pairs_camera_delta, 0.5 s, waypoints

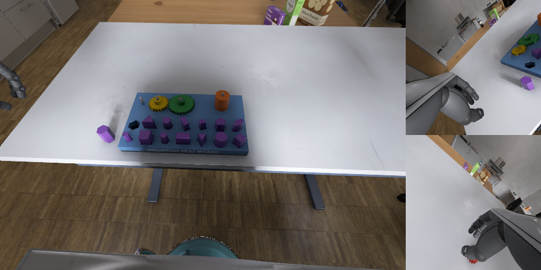R 644 -76 465, -1 56 83, 20 -81 55, 31, tips 15 24 125, 21 69 125, 4 70 125. L -420 -80 376, 0 55 83, -16 82 -55, 20, tips 15 -29 124, 21 -64 125, 4 -65 126. Camera 428, 0 -55 -83

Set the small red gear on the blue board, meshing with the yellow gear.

R: position x=+64 y=+11 z=+33 rotation rx=+0.2 ry=+3.7 rz=+4.5 grip=-1 thumb thumb_x=+0 thumb_y=+0 thumb_z=+0 index index_x=+0 index_y=+0 index_z=+0 middle middle_x=+0 middle_y=+0 middle_z=+0 | L: position x=+0 y=+0 z=+0 rotation rx=+0.0 ry=+0.0 rz=-0.1 grip=-1 thumb thumb_x=+0 thumb_y=-1 thumb_z=+0 index index_x=+0 index_y=+1 index_z=+0 middle middle_x=+0 middle_y=+0 middle_z=+0
